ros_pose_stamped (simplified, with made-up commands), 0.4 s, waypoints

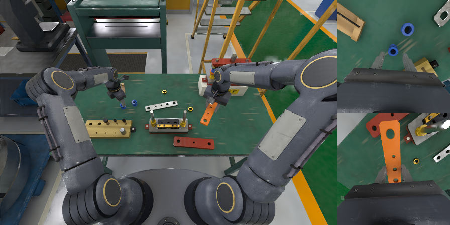R 477 -223 166, 0 0 -100, 49 87 0, 40. L 591 299 64, 0 0 -100, -71 -71 0, 52. Base. Head 0 56. Camera 45 0 765, 56 0 -83, 0 -100 0
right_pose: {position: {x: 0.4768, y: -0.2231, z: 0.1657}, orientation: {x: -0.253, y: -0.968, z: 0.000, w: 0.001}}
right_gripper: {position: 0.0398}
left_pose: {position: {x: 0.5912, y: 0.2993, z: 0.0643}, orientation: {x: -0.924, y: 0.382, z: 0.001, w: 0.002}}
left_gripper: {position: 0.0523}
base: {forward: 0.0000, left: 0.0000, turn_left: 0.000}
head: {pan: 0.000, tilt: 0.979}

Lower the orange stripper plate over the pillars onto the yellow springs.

right_pose: {position: {x: 0.4658, y: -0.1288, z: 0.2102}, orientation: {x: -0.457, y: -0.889, z: 0.001, w: -0.002}}
right_gripper: {position: 0.0298}
left_pose: {position: {x: 0.5918, y: 0.2987, z: 0.0643}, orientation: {x: -0.924, y: 0.381, z: 0.001, w: -0.002}}
base: {forward: -0.0006, left: -0.0001, turn_left: 0.000}
